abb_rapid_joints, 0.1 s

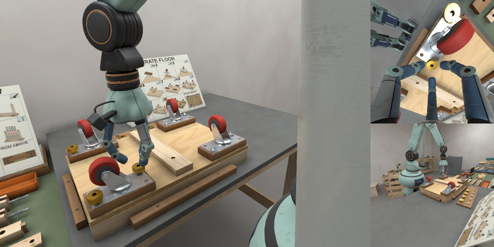R joints -26 13 132 -8 29 26, 301 154 122, 0 -1 -100, 99 12 0, 37, tips 0 -26 147, 23 13 147, -23 13 147. Torso joints 277. Base. Camera -81 286 352, 76 -53 -39, -59 -81 -5
MoveAbsJ [-26.2,13.4,131.6,-7.8,28.5,25.8], vmax, fine, tool0;
g_MoveTo 36.8;
Set_thumb [0.0,-26.1,146.7];
Set_index [22.9,13.4,146.6];
Set_middle [-23.1,13.1,146.7];
Set_torso [277.1];
Set_base [0.0,0.0,0.0];

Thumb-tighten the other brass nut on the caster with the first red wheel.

MoveAbsJ [-25.9,15.4,132.0,-8.0,25.9,25.8], vmax, fine, tool0;
g_MoveTo 36.5;
Set_thumb [0.0,-26.7,145.9];
Set_index [22.7,13.2,146.6];
Set_middle [-22.8,13.0,146.7];
Set_base [-0.1,-0.1,0.0];
